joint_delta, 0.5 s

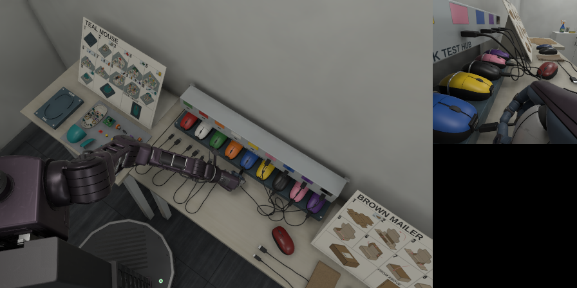R joints 39 3 118 78 -27 -9 38, 196 -589 33, 34 -55 -76, -79 -60 8, 0, tips 15 32 91, 16 44 92, 6 37 57, -8 35 51, -18 34 46. Torso joints 799. Base. Camera -248 -398 1293, 43 -9 -90, -16 -99 2

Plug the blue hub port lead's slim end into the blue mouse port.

R602554619481417587464500t500504498i501496498m500500500r500500500l500500500 B500500500
